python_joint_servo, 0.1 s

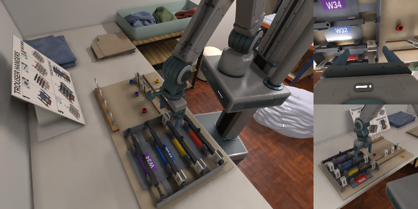R joints -34 30 -2 114 1 36 14, 453 240 118, 0 -1 -100, 29 -96 1, 102. Torso joints 522. Base. Camera 602 630 647, -16 -64 -75, -98 20 4
arm.servo_j([-0.588, 0.525, -0.043, 1.984, 0.022, 0.634, 0.237])
arm.gripper.move(0.102)
torso.move(0.522)
base.move(0.000, 0.000, 0.000)

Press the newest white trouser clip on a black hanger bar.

arm.servo_j([-0.655, 0.546, -0.050, 1.952, 0.010, 0.655, 0.308])
arm.gripper.move(0.110)
